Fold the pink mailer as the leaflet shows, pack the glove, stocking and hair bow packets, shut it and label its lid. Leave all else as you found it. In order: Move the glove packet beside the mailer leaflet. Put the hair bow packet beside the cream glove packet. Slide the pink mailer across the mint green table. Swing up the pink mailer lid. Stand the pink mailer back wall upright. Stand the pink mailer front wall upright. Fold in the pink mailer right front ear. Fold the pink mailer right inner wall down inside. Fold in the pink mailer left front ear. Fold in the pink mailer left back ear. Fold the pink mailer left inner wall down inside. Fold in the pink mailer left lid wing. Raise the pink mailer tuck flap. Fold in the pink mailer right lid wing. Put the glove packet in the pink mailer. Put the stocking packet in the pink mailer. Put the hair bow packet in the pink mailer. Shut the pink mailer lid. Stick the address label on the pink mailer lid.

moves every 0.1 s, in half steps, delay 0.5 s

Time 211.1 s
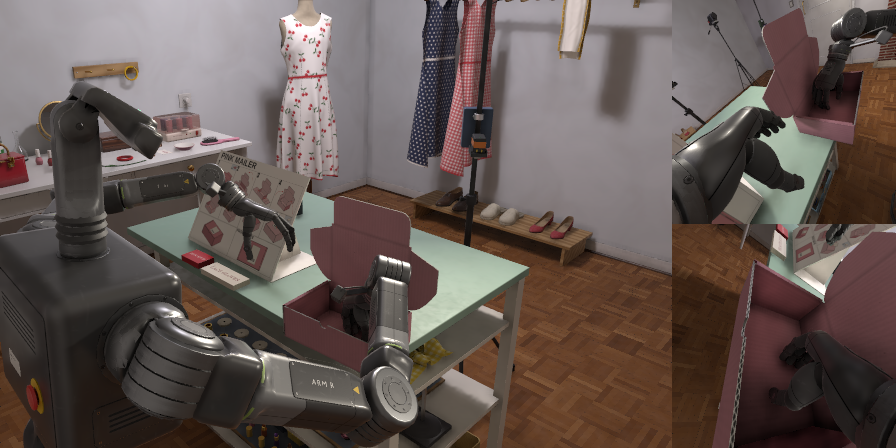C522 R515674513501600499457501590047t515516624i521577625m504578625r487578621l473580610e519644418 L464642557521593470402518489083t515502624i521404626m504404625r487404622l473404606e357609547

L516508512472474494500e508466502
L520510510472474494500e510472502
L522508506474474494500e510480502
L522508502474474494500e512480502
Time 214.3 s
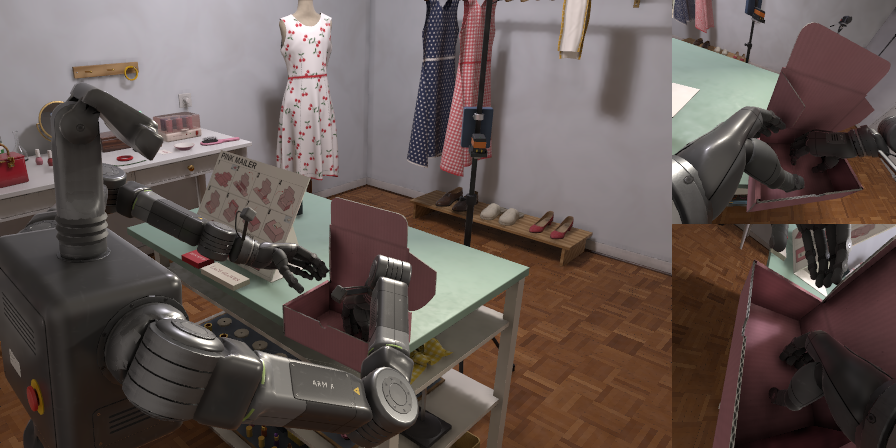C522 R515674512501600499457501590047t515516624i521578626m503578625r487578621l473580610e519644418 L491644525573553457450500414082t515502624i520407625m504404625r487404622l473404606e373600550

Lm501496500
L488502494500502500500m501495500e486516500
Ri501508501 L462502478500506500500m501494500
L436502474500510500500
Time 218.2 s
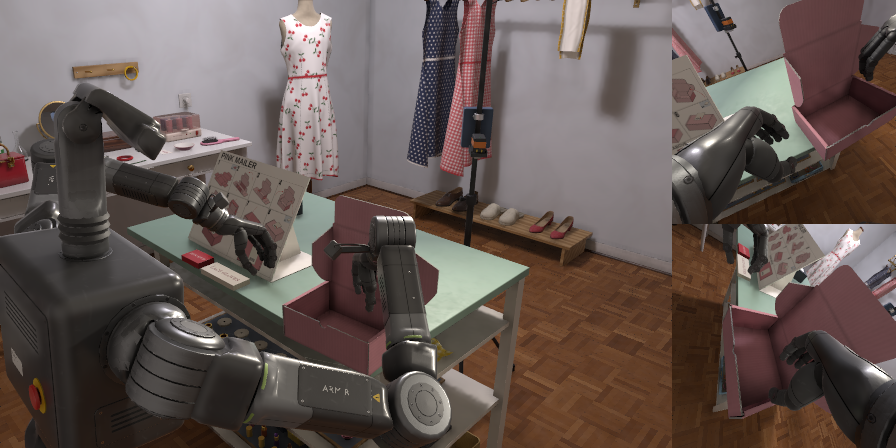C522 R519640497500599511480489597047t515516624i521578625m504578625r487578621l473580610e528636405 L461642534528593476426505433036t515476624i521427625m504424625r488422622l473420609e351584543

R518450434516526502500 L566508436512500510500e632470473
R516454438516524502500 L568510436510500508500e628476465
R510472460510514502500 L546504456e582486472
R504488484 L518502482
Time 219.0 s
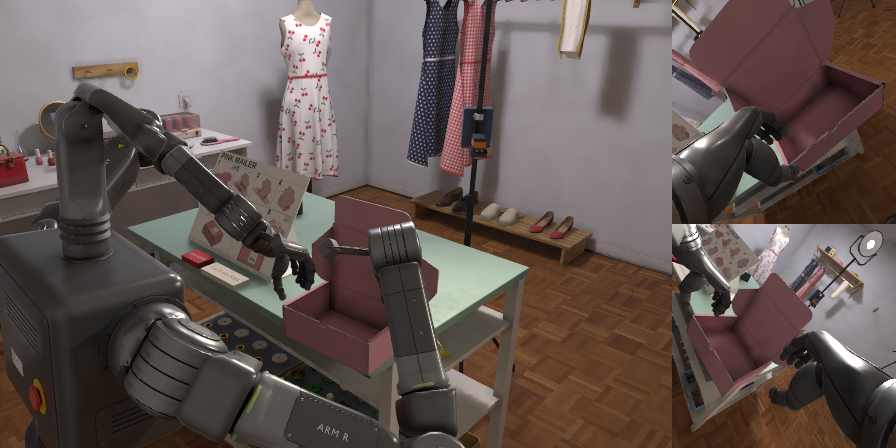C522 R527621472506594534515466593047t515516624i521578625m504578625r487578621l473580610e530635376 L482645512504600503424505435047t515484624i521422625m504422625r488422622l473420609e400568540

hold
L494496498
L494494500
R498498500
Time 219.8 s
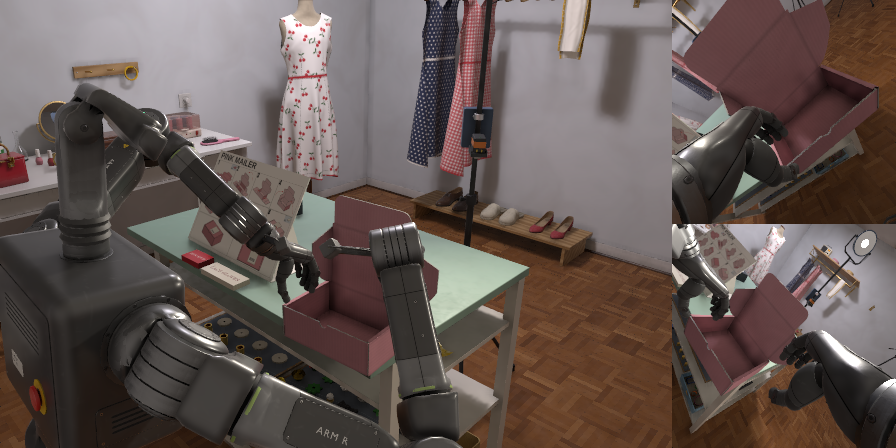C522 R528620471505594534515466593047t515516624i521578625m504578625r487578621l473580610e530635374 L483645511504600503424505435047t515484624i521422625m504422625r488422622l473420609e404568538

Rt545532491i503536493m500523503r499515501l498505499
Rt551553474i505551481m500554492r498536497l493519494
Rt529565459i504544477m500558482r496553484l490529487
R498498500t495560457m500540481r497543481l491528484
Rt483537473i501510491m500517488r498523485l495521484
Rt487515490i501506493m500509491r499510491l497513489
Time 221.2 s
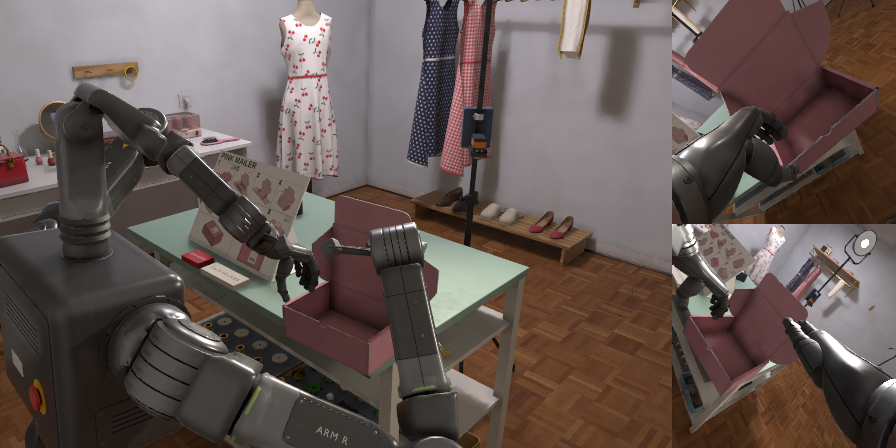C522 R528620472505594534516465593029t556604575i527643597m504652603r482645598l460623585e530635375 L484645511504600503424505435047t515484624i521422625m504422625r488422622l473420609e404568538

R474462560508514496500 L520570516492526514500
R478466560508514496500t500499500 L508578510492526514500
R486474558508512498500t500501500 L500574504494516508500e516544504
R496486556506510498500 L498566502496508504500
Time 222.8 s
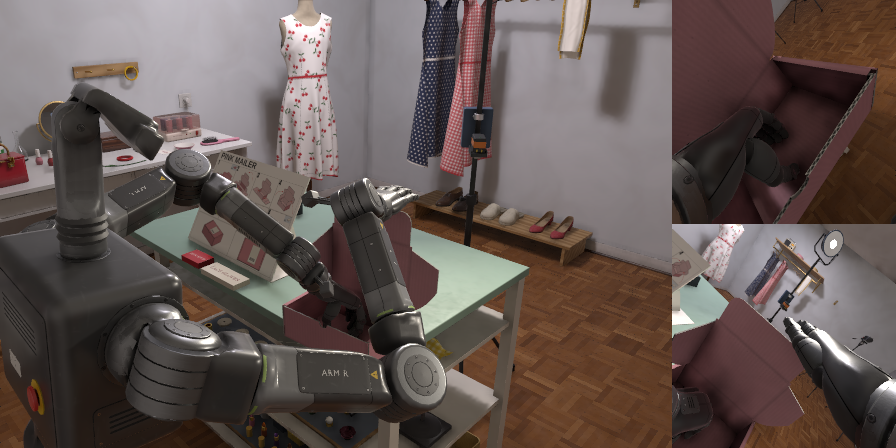C522 R527611513519588543535453581029t556604574i527643597m504653602r482645597l460623585e528630414 L507674515496600497410495457043t515484624i520428624m504426624r488422622l473420609e423590536

L492522498i502487502
L494520498498500508500i503487501m500492502
Li503486501
hold
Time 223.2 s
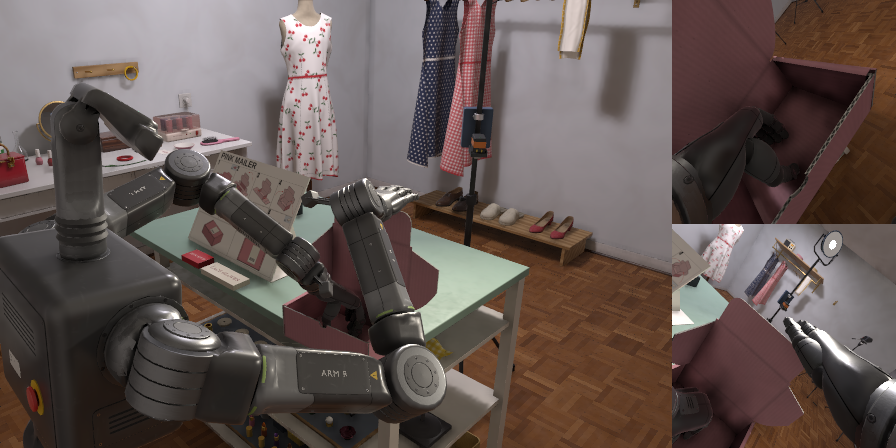C522 R527611513519588543535453581029t556604574i527643597m504653602r482645597l460623585e528630414 L507674514496600497410495457043t515484624i520427625m504425625r488422622l473420609e423590536

Li502486501
Li502485501
R502504500 Lm499495502
R502516500
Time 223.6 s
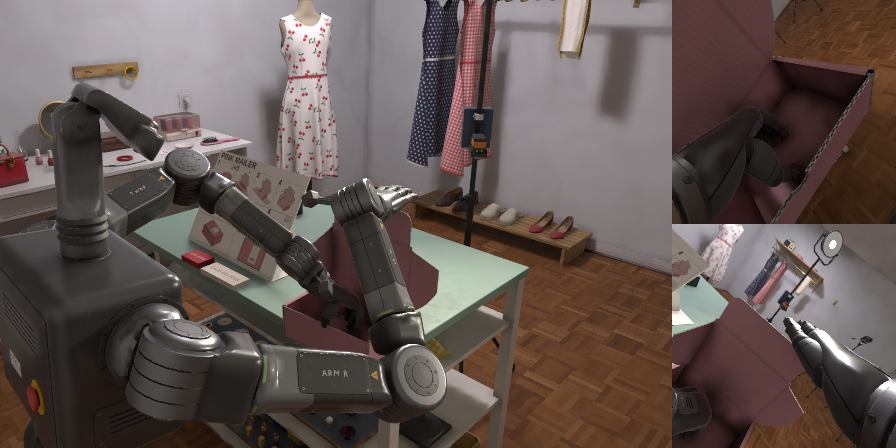C522 R527611513519588543535453581029t556604574i527643597m504653602r482645597l460623585e528630414 L506674514495600497410494457046t515484624i521425625m504422625r488422622l473420609e423589537

R502526500 Li502485500
R502530500
R498528496 Lm500496501
R494524490 Li501492500
R490518486 Li501494500
R488514484 Li501495500
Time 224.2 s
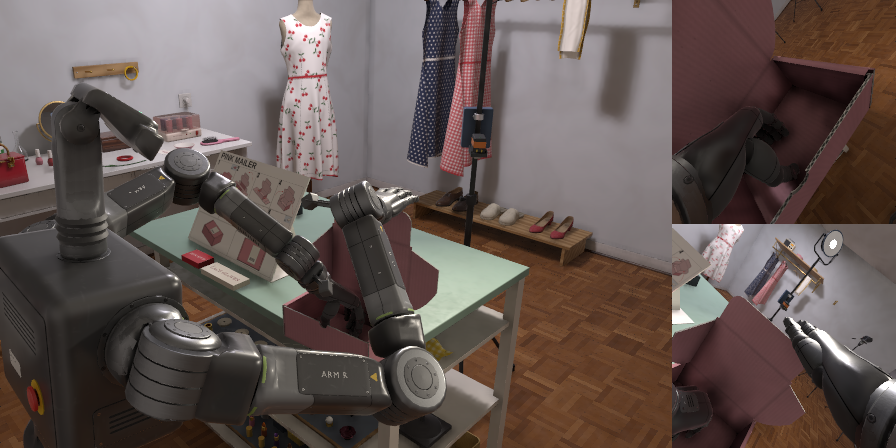C522 R527613513519588543535453581029t556604574i527643597m504653602r482645597l460623585e528631413 L506674514495600497410494457048t515484624i521421626m504421626r488422622l473420609e423589537

R486514482i500499501 Li501496500m501496501
R486514482i500499502 Li500497500
R488516484i500499502 Li500498500
R490518488r500499502 Li500499500
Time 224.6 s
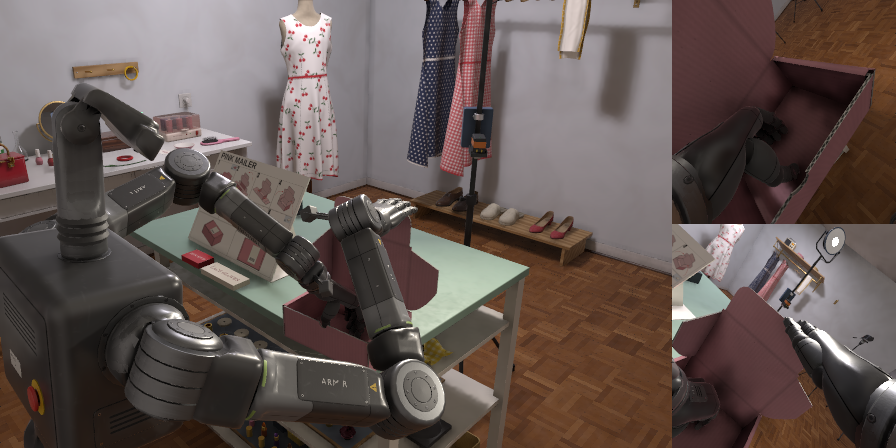C522 R526618511519588543535453581029t556604574i527643597m504653602r482645597l460623585e527634411 L507674514495600497410494457050t515484624i522417626m503421626r488422622l473420609e423589537

R490522486i500496505m501500500r500499502 Li500500501m500497501
R486524482m501500501r500499502 Li500501500
R482528476i500495507r500497504
R478534474i500494508 Li500502500
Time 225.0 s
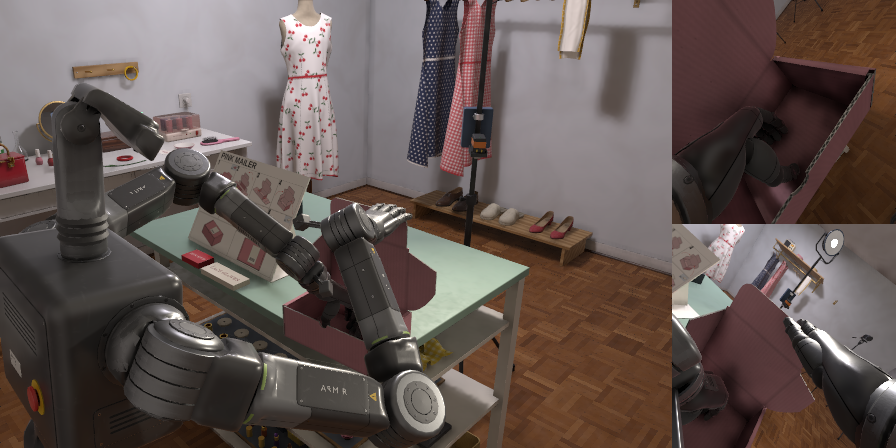C522 R523620508519588544535452580031t556604574i527647593m504653601r482645596l460623585e527637408 L507674514495600497410494457050t515484624i522417626m504422626r488422622l473420609e423589537

R478542474m500496505r501495506 Li500503501m500498501
R480552476i500492510r501494507 Li500504501
R484562480i499491511m500495506r501493508 Li500505501
R490574488i499490512m500494507 Li500507500
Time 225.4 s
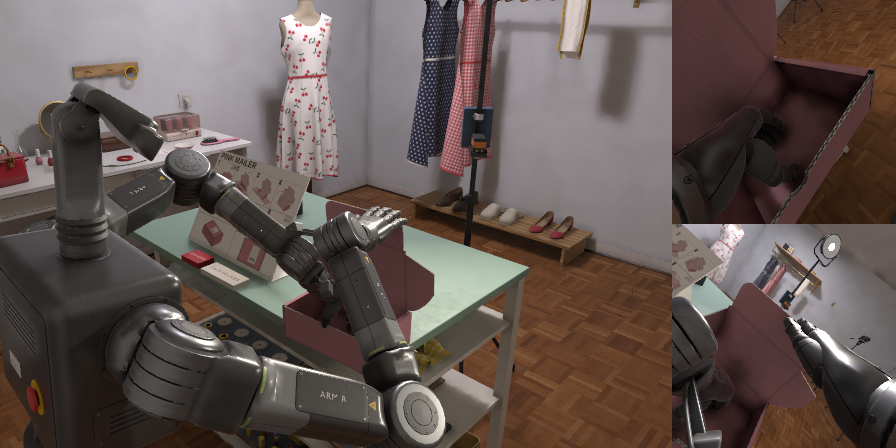C522 R520621504520587546534450579033t556604574i527648591m505656599r482648593l460623585e527639405 L507674514495600498410495457050t515484624i521417625m504421625r488422622l473420609e423589536

R498574498i499491511m500495506r500495506 Li500508500m501499501
R502564504i499491509m500500501 L492522498i500508500
R504556506i499493506m500502498 Lm500498501
R504536504i499493506 Li500508500
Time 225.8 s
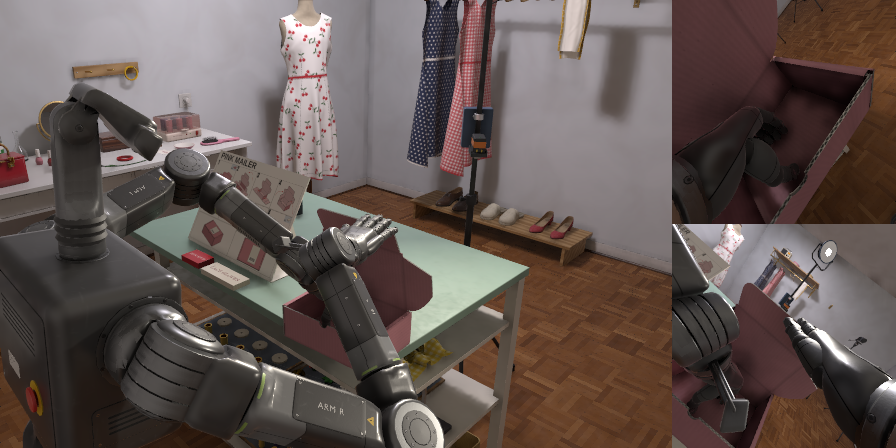C522 R515625498521585548534447578033t556604574i527648591m505656598r482647594l460623585e526643400 L507674514495600498410495457051t515484624i521417626m504421626r488422622l473420609e423589536

Ri499496503m499500499r500499501
Ri499497502m499501499 Li500509499m500498500
R500494502i500499500m499499501r499499501e508488504
R500460500 Li500510499
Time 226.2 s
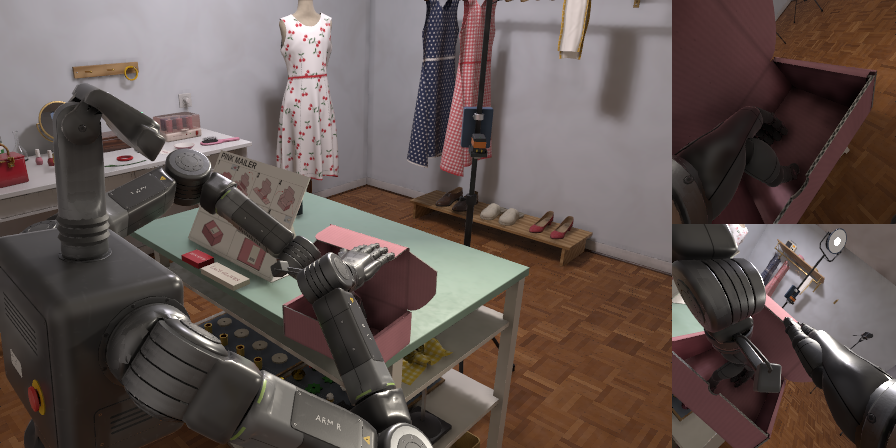C522 R514638497520587545535451580027t556604574i527640601m505653603r483643600l460623585e523649394 L507674514495600497410495457049t515484624i521419626m504422626r488422622l473420609e423589536

R500426500i500502499r499499501
R504408504i499503498r500501499
R512412502498500504500i499503498r500502498 Li500510500
R524430484500498512500i500504496
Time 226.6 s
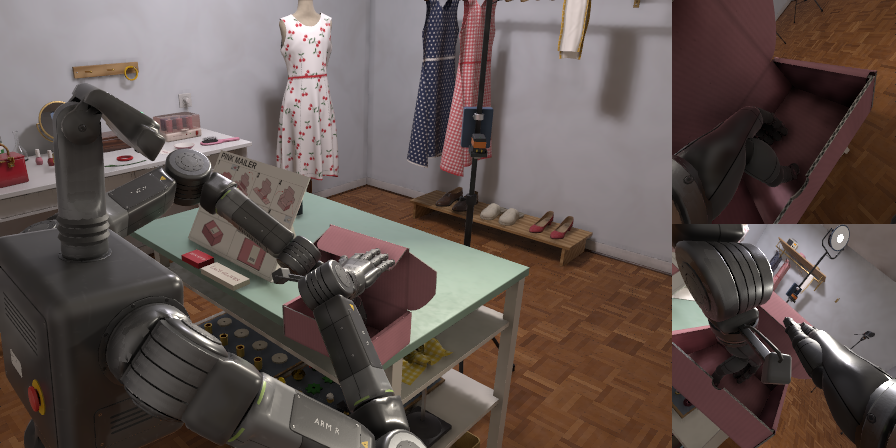C522 R514641497520587544535452580026t556604574i526636604m504655600r483644599l460623585e522651393 L507674514495600497410495457049t515484624i521420626m504422625r488422622l473420609e423589536

R536452462500498522500i501504496 Li500511500
R546472440498496530500 Li500511499
R548482428498496534500
R550488424498496536500
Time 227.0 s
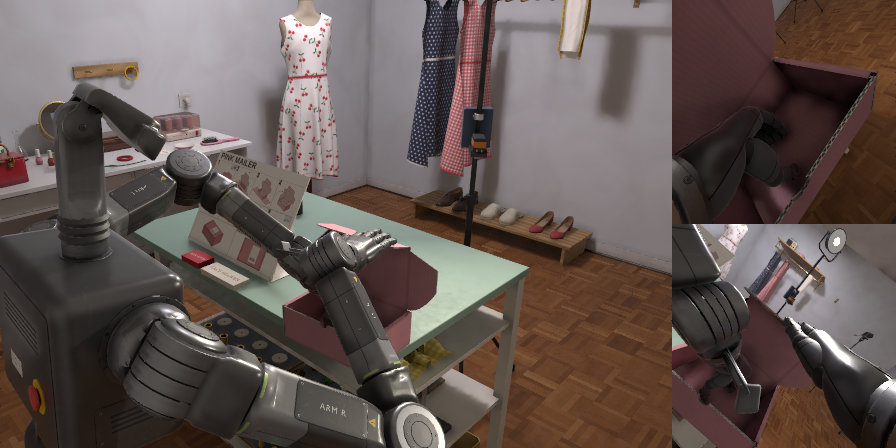C522 R515627497519588543535453581027t556604574i526639601m504653602r482644599l460623585e526644399 L508674514495600497410495457048t515484624i521420625m504422625r488422622l473420609e423589536

R548490424498496536500 Li500511499
R548490426498496534500
R540490436500496530500 Lm500499501
R522494462500498518500m501500500 Li500511499m500500501
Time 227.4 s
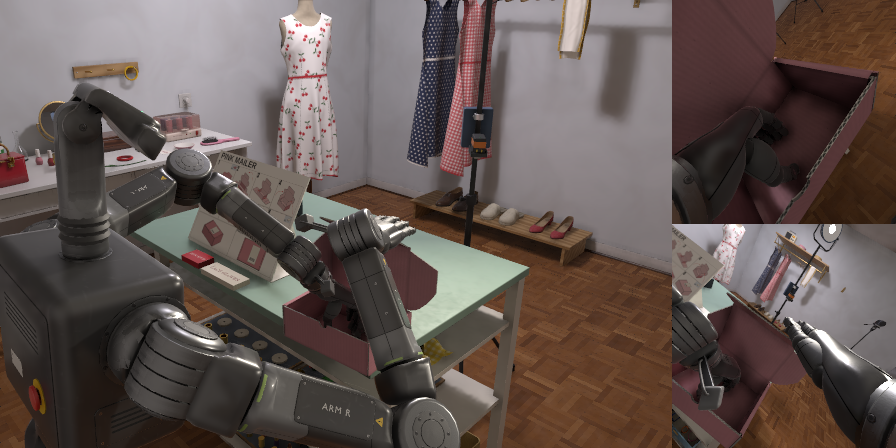C522 R522618488503590543541460582029t556604574i527643597m504653602r482645598l460623585e529638395 L508674515496600497410495457048t515484624i521421626m504421625r488422622l473420609e423589536

hold
hold
Li500501499
Li500496500m500502501
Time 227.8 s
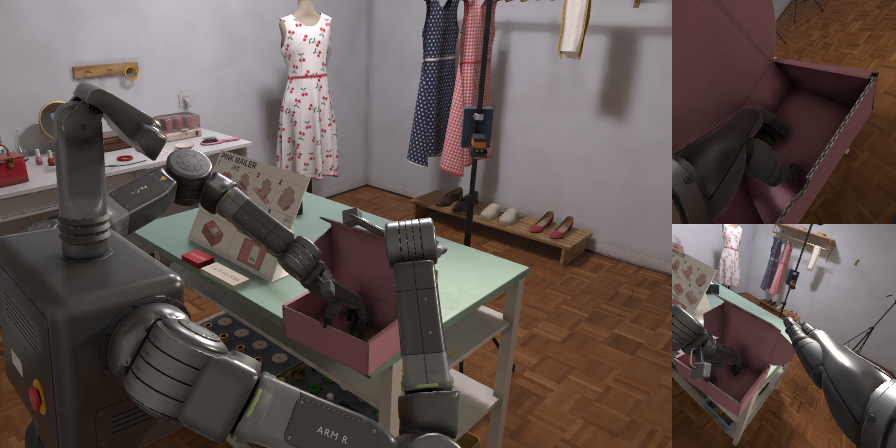C522 R532616473480589542547471583029t556604574i527643597m504653602r482645598l460623585e530637380 L508674515495600497410495457048t515484624i521422625m504421625r488422622l473420609e423589536

R498498500 Li500492501m500503502
Li500492501
R496498502 Li500491501
R496498504 Li500492501m500504502
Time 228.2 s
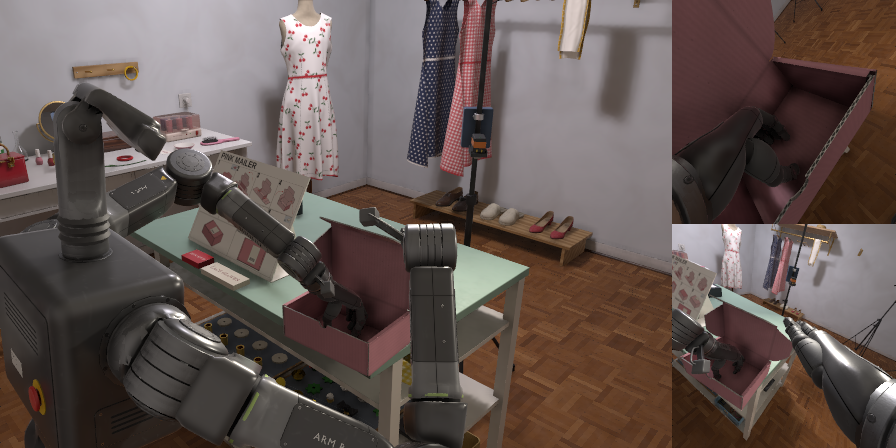C522 R533616470475587542548474584029t556604574i527643597m505653602r482645598l460623585e529637375 L507674514495600498410494458044t515484624i521432625m504420624r488422622l473420609e423589536

Li500492501m500505502
hold
Li500493501m500505502
Lm500506502
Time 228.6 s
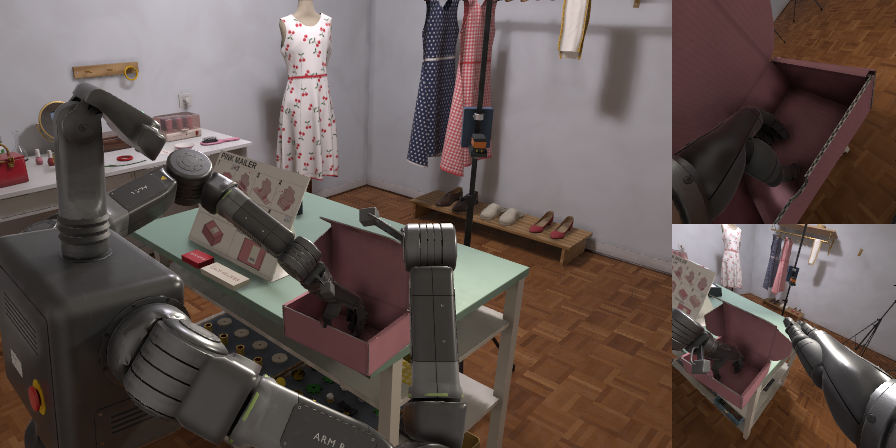C522 R533616470475587542548474584029t556604574i527643597m505653602r482645598l460623585e529637375 L507674514495600498410494458046t515484624i521427625m504420625r488422622l473420609e423589536

Rt506496502i499497503m500499501
Rt521476515i498488512m499491508r501497503l501499501 Li500495500
Rt519446534i496475521m499478517r503486512l503496505 Lm501506501
Rt491420545i495469522m499463519r504479516l506492510 Li500497500
Rt446411535m500464514r504471518l509486514 Li500499500m501506500
Rt445440517i498486507r503478511l509485513
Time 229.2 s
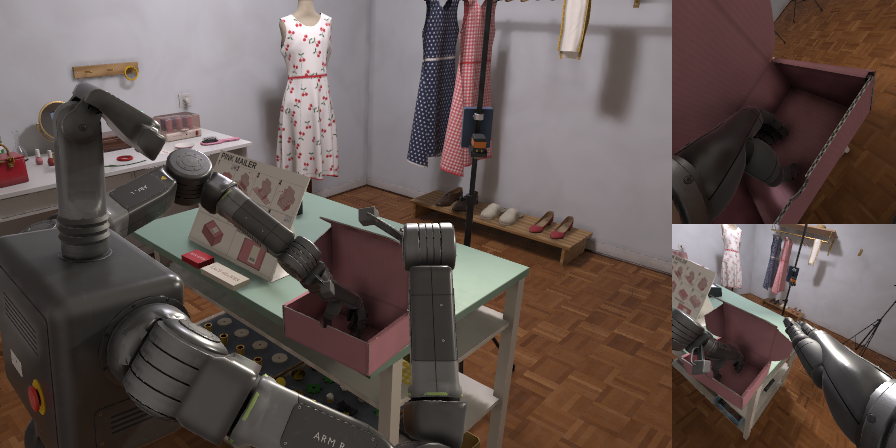C522 R533615470475587542548474584029t556604574i527643597m505653602r482645598l460623585e529637376 L507674514495600498409495458048t515484624i521422626m504420626r488422622l473420609e423589536

Rt464464500r502484507l505491507 Li500501500
Rl502496503
Rt493493498r500497501 Li500502500
Li500503500
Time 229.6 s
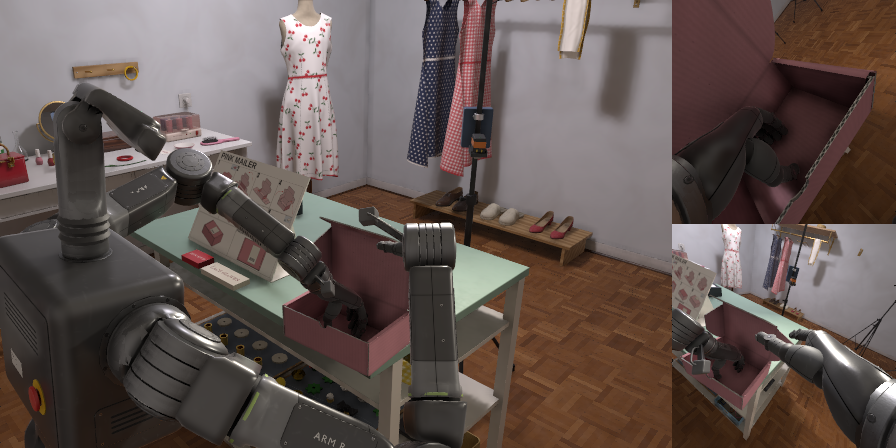C522 R533616470475587542548474584056t574553608i523620617m504629620r485631609l463619590e529637376 L508674514495600498409495458049t515484624i521419626m504421626r488422622l473420609e423589536

R510510508500500506500t496510501i500491501m500495499r500495500l501496502 Li500504500m500503500
R532532522504502520500t499510501m500489499r500490500l501492504 Lm500502500
R550552536506502532500i500493501m500495500r500495500 Li500505500
R560562542506504538500t500502500i500498500m500495500r500496500 Li500506500m499501500
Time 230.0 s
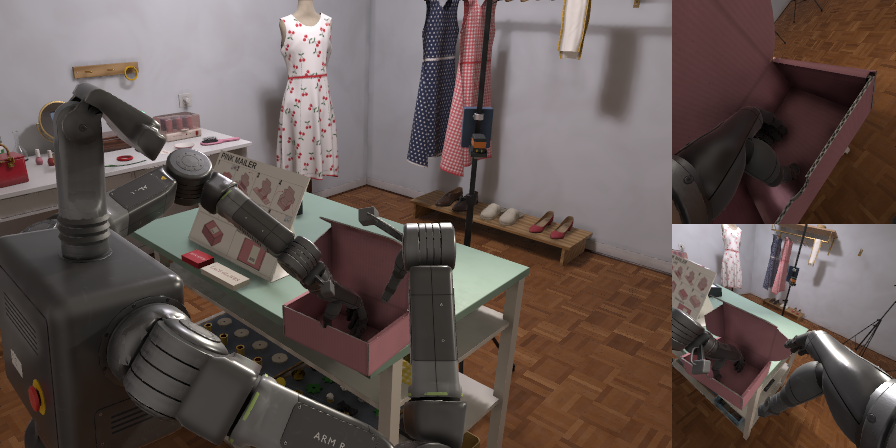C522 R533616470475587542548474584096t520490624i521606624m504607626r488607622l471605602e529637376 L508674514495600498410495458049t515484624i521419625m504424626r488422622l473420609e423589536

R562562542506504538500r500498500l500498501 Li500507500m499500500
R560562540506504536500m500497500
R558560540506504536500 Li501508500m500499500
R558560540506504534500 Lm500498500
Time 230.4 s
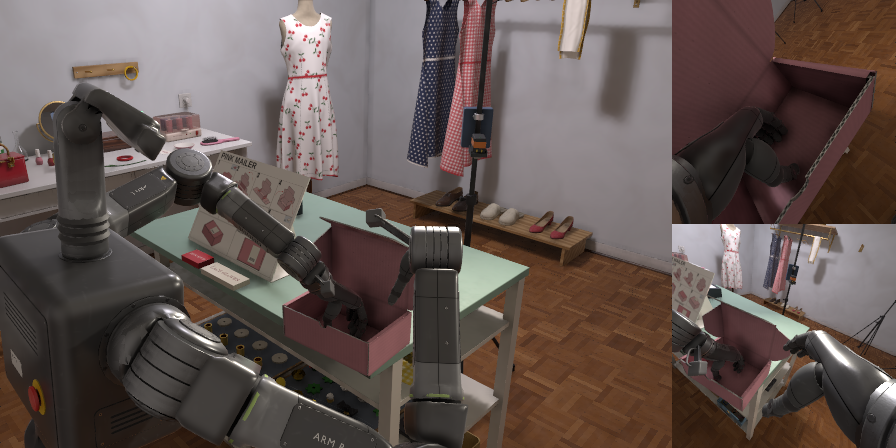C522 R536618472470586543550476583089t515496624i521598625m504601625r488601622l472601604e529639377 L508674514495600498410495458048t515484624i521418625m504425625r488422622l473420609e423589536

R550558542506504534500 Li501509500m500497500
R532550544506504530500 Li500510500
R502538548504504522500l500501500 Li500511501m500498501
R460518552 Lm500498501
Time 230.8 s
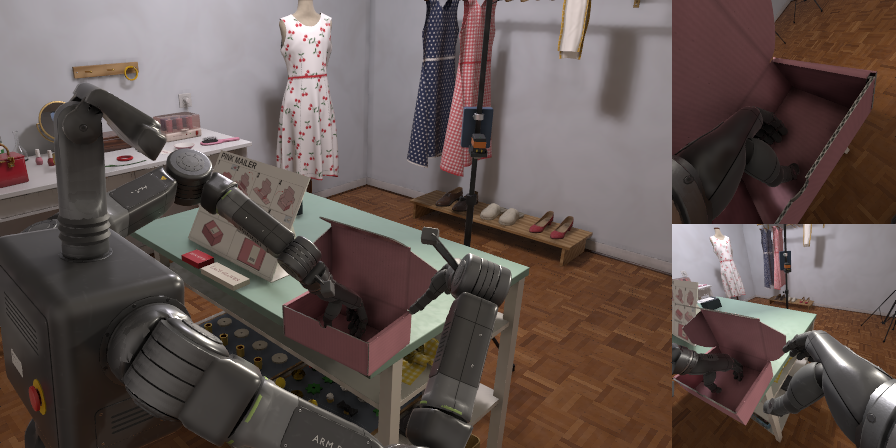C522 R548631480450573547556487581084t515497624i521596625m504596625r488597622l472596606e526645383 L508674514495600497410495458048t515484624i521419625m504425625r488422622l473420609e423589536

R444506546500502502500 Li500511500m500499500
R460498526 Li500511499
hold
Li500512499
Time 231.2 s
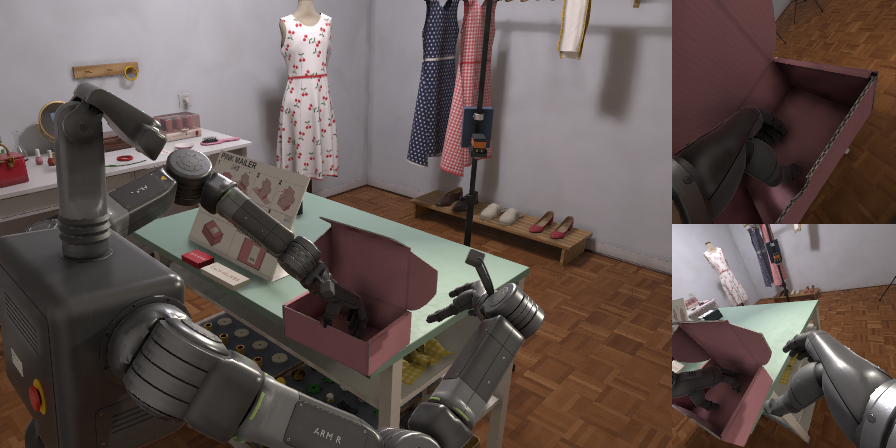C522 R557642489435556551560498580083t515497624i521596625m504596625r488597622l472596606e524647393 L508674515495600497410495457048t515484624i521419625m504423625r488422622l473420609e423589536

Li500512498
R496498498 Li500512498
R478498480500502500500 Li500513498
R460498462500506500500
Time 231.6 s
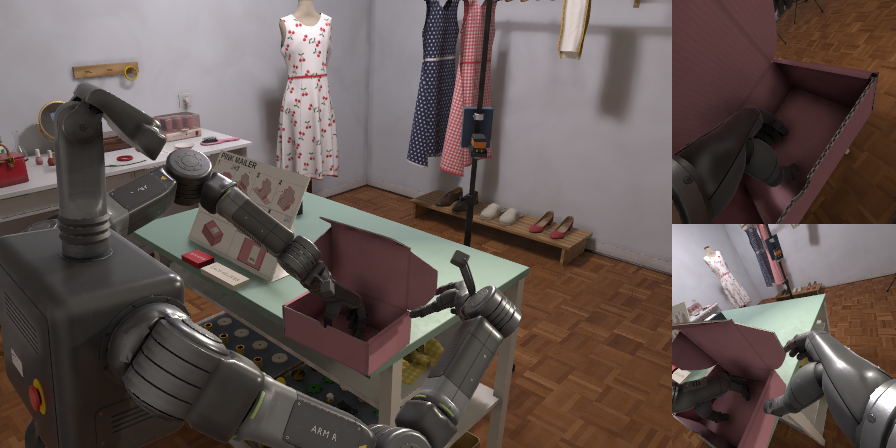C522 R550644497433553552561500579083t515497624i521596625m504596625r488597622l472597606e522650397 L508674515496600497410495457049t515484624i521420626m504422625r488422622l473420609e423589536

R444498458500508500500 Li499504500m500500501
R436498466500510500500 Li499499501
R428498482500510500500 Li499496501m501499502
R424498500500510500500i501496501 Li500493502m501498503
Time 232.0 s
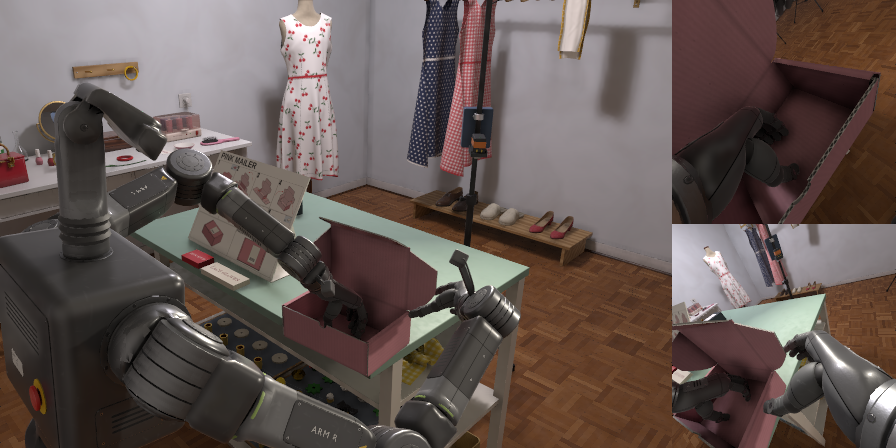C522 R550644497433553552561500579083t515497624i521596625m504596625r488597622l472597606e522650397 L508674514495600497410495457047t515484624i521424625m504422625r488422622l473420609e423589536

R426498520500510500500i501495501 Li500491502
R430498536500510502500i502495501 Li500489502m501498503
R442500550500510502500i502496501 Li500488501
R454500560500508500500i502496501 Li500487501
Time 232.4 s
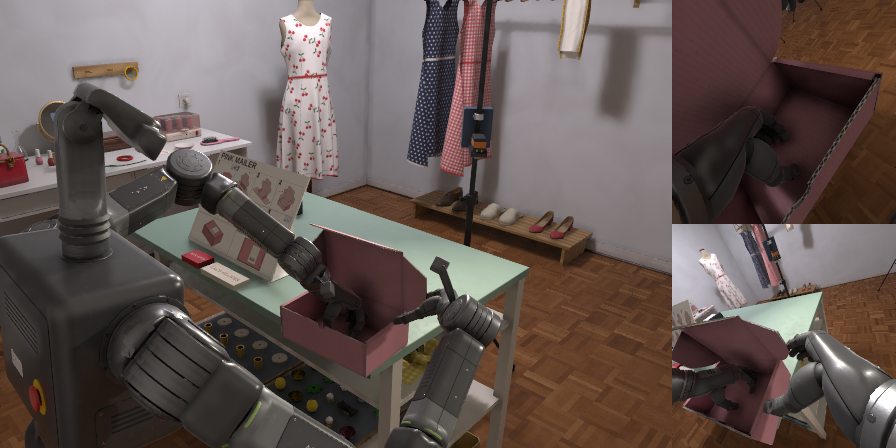C522 R540644490436553556566500575085t515497624i520599625m504596625r488597622l472597606e518656386 L507674514494600497410494458041t515484624i521433624m503423624r488422622l473420609e423589536

R470500568500508500500 Li500487501m500498503
R484498574500510500500 Li500487501
R502500574500510500500 Li500488501
R516500568500510500500i500501500 Li500489500
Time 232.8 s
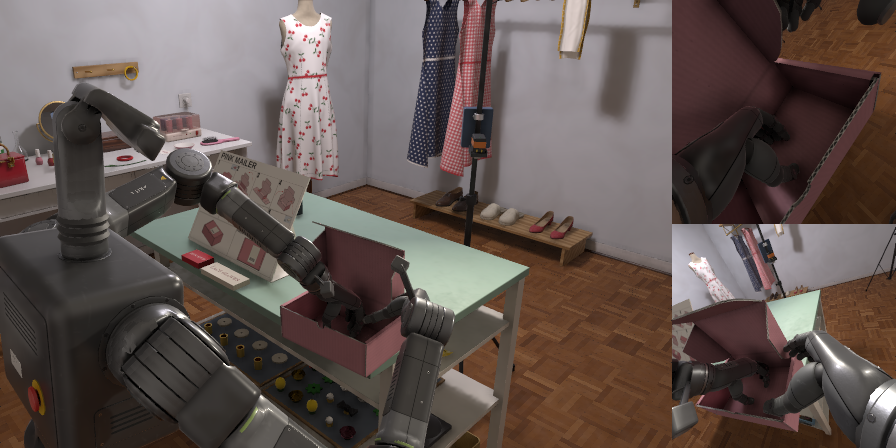C522 R527644492441553561572500569084t515497624i520597625m504596625r488597622l472597606e513661383 L507674514494600497410494458043t515484624i521431625m504422624r488422622l473420609e423589536

R516500546i500502499
Ri499503499m501502500 Li500492500
hold
R498500500m501505500 Li500496501
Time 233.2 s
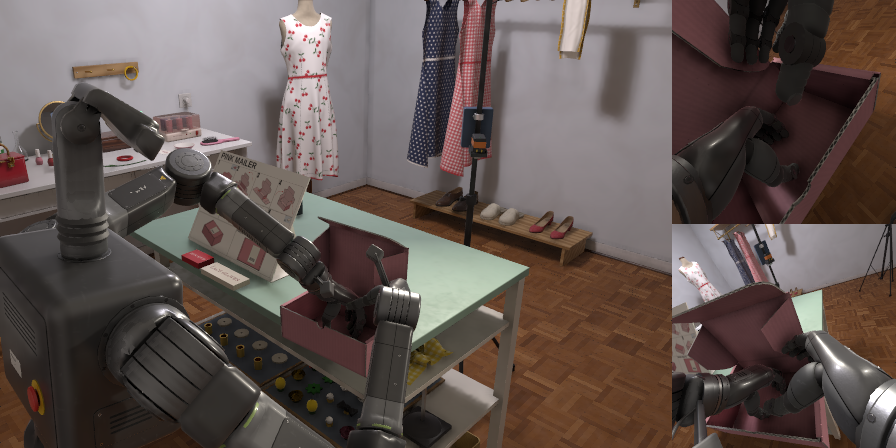C522 R520644505446553565577500564081t515497624i522592626m504596625r488597622l472597606e510663394 L507674514494600498410494458046t515484624i521424625m504422625r488422622l473420609e423589536

R492500476500494500500 Li501497501
R486500448500490500500m501505500 Li501498501
R496500426500488500500m501505500
R508500418500488500500m500502500 Li500499500
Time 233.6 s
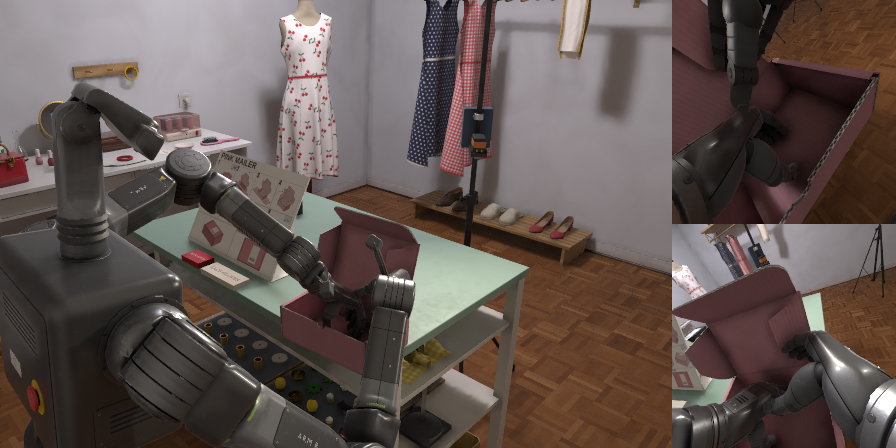C522 R523644514449553568580500560081t515497624i522594625m503593625r488597622l472597606e510662402 L507674514495600498410494458049t515484624i521418625m504422625r488422622l473420609e423589536

R524500418500488500500m500499500 Lm500497501
R536500424500488500500i500501500m499498500 Li501500500
R550498430500490500500 Lm500496501
R560500436 Li500501501
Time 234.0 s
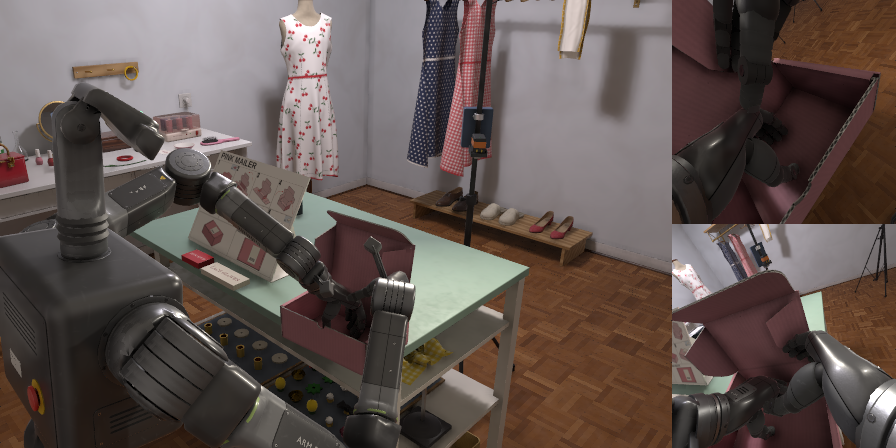C522 R521644509447553566578500562083t515497624i521595625m504596625r488597622l472597606e510663398 L507674514495600498410494458049t515484624i521419626m504423626r488422622l473420609e423589536

R566500440498494500500m500499500
R568500444 Li500502501
R546498464500496500500 Li501503500
R520498486 Lm499496501
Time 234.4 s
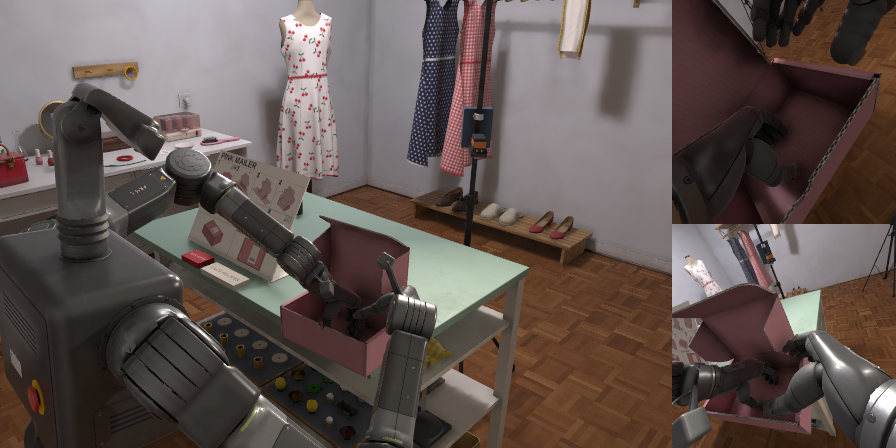C522 R525644493442553562573499568084t515497624i521596625m504597625r488597622l472597606e513662383 L507674514495600498410494458048t515484624i521419625m504423625r488422622l473420609e423589536

Li501503500
Li501504500m499495501
R498500502
Li501505500
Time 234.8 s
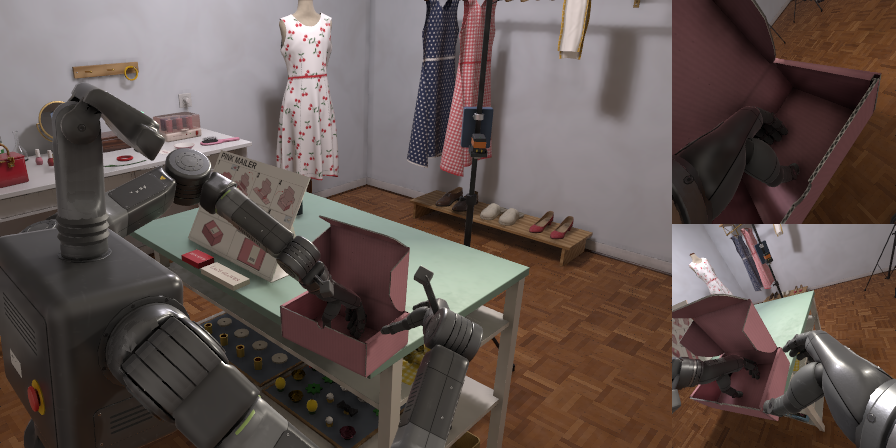C522 R538644480440553560570500571083t515497624i521596625m504596625r488597622l472597606e516657374 L507674514495600497410495458049t515484624i521419626m504423626r488422622l473420609e423589536

hold
R498500504
Li501506501
R498500502
Li500507500m500495501
hold
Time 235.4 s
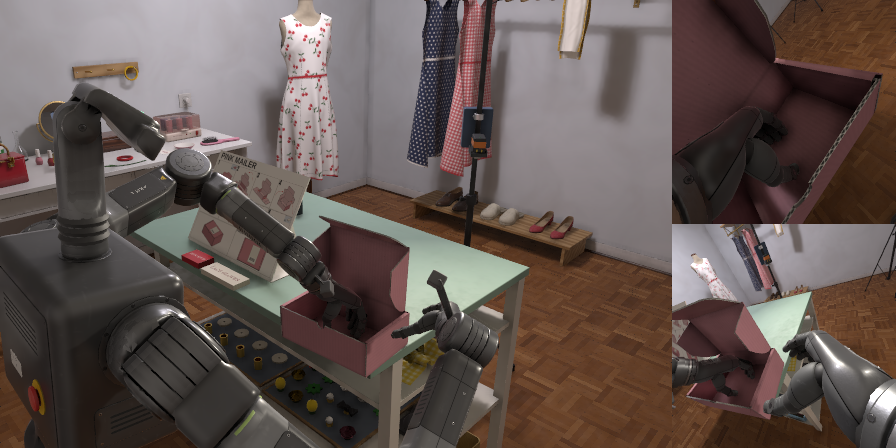C522 R541644478439553559570500572083t515497624i521596625m504596625r488597622l472597606e516657373 L507674514495600497410494457048t515484624i521420625m504423625r488422622l473420609e423589536

hold
R498482496498496488500 L492524508i500507500m500497501
R498466490498492476500 L496524518e508506496
R496456486498490468500 L496524528i500506500
R496456486498490468500 L496526534
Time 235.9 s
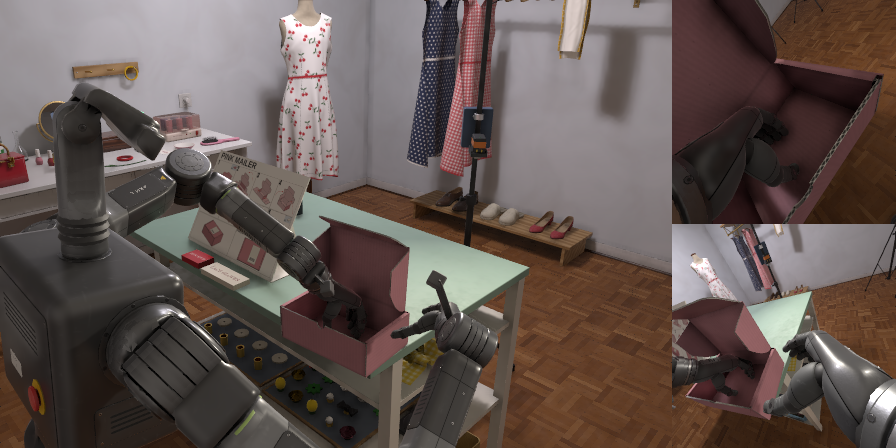C522 R540645478439553559570500572083t515497624i521596625m504596625r488597622l472597606e516657373 L507674514495600497410495457049t515484624i521421626m504421626r488422622l473420609e423589536

R496458488498490468500 L496526538i499500500
R498458490498490470500 L498526538i498495501
R498458490498488470500 L500526538i499493501m500493502
R498460488496488470500 L500526536i499491501
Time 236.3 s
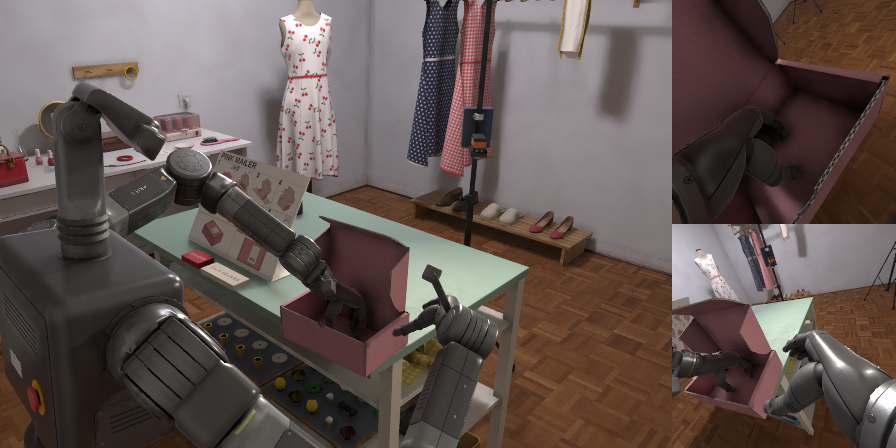C522 R541641476443559557567493574083t515497624i521596625m504596625r488597622l472597606e517655373 L509674516495600497409494458045t515484624i522426625m504423625r488422622l473420609e423589536

R498460488498490468500 L500528536i499489502m499492503r499498500
R498460488498490468500 L500528536i499488502
R496460490498490470500 L500530536i499488502m499492503r499497500
R498462490498490472500 L500532534i500487501
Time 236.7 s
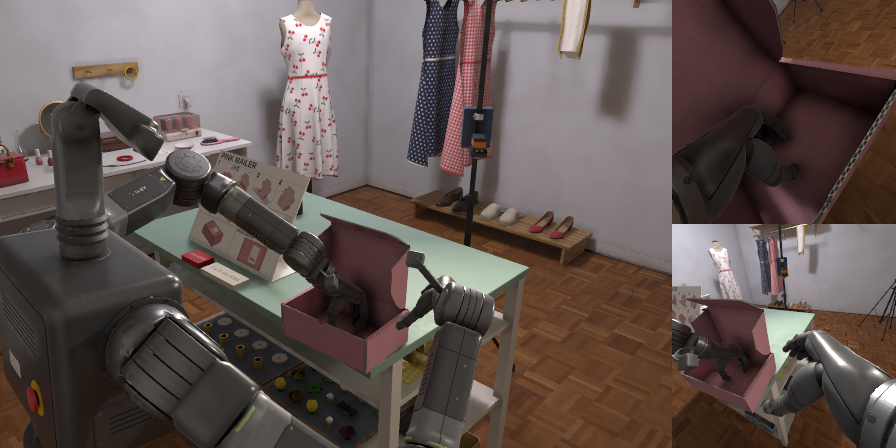C522 R540632473454572552558480579083t515497624i521596625m504596625r488597622l472597606e521650371 L510674521495600497409494459042t515484624i521431624m504424624r488423622l473420609e423590537

R500478496498494482500 L496532524i500488501
R502492502 Li500489501
Li500491501
Lr499498500
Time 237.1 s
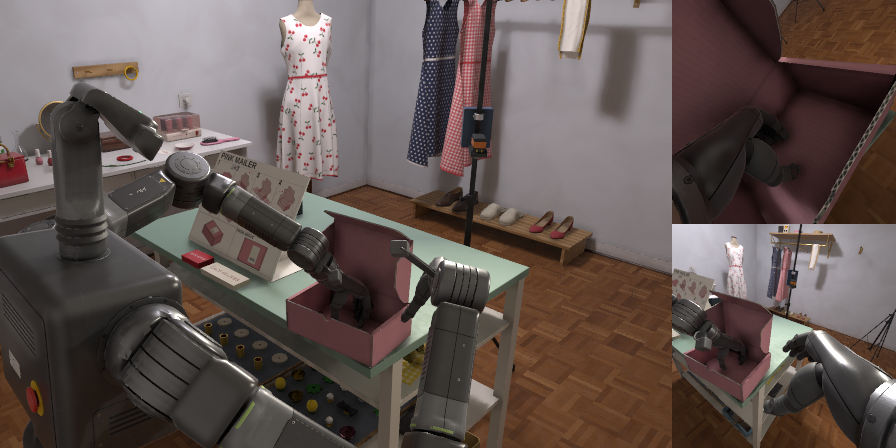C522 R540624470468581548546469583083t515497624i521596625m504596625r488597622l472597606e525644370 L512674527495600497409495458044t515484624i520428625m504423625r488423622l473420609e422591537

hold
hold
Li500494501
R504500508 Lm499495502
